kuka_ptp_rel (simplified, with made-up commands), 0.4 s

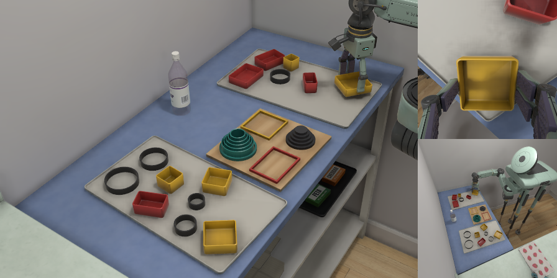R joints 106 101 -79 115 -75 95 -40, 519 -319 45, 0 0 -100, 76 -65 0, 81. Torso joints 548. Base. Camera 49 944 883, 49 -61 -62, -81 -59 -6

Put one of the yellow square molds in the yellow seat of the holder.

PTP_REL {A1 -6.29, A2 3.35, A3 4.48, A4 1.83, A5 5.19, A6 1.90, A7 1.81}
GRIP(75.1)
